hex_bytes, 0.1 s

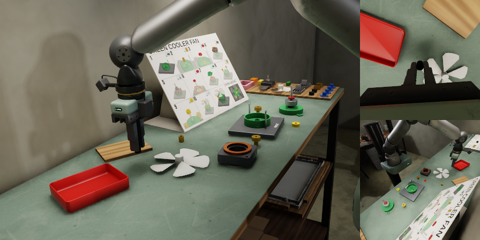R -126 327 788, 0 100 0, 44 0 90, 15. Base. Camera 404, -2 33 95, 100 7 0

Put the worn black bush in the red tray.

885705820800800800FFF800800800
